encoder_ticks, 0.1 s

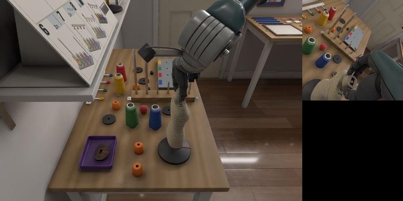R joints 121 54 -126 118 -104 102 -47, 467 -296 269, -5 -3 -100, 22 -97 2, 26, tips 15 27 124, 24 67 125, 6 67 125, -10 41 59, -21 41 53. Torso joints 735. Base. Camera 475 139 591, 13 -76 -63, -99 -16 -1
3421,2668,614,3386,859,3209,1516,26,15,27,124,24,67,125,6,67,125,-10,41,59,-21,41,53,735,0,0,2048

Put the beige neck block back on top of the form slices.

3417,2666,613,3387,857,3207,1519,11,15,32,123,24,65,124,6,64,124,-10,41,59,-21,41,53,735,0,0,2048
